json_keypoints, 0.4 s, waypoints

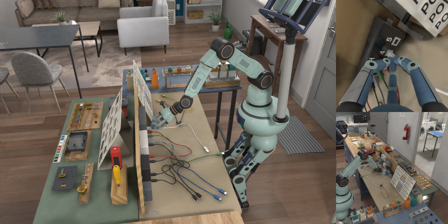R 662 138 947, 79 -1 -61, -61 1 -79, 0, tips 0 -4 146, 7 7 148, -8 7 148. Base. Camera 707 1478 1965, -8 -82 -57, -99 11 -2
{"arm": {"points": [567.1, 139.8, 1020.6, 668.3, 138.4, 955.4, 655.8, 138.6, 939.2], "thumb": [0.0, -4.0, 145.8], "index": [6.7, 7.3, 148.4], "middle": [-7.8, 7.4, 148.3]}, "base": [0.0, 0.0, 0.000]}

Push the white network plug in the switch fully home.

{"arm": {"points": [570.7, 140.3, 1020.4, 672.3, 138.9, 955.8, 660.2, 139.0, 939.9], "thumb": [0.0, 0.2, 143.6], "index": [-4.1, -2.0, 142.2], "middle": [2.6, -1.8, 142.1]}, "base": [-0.1, 0.0, 0.000]}
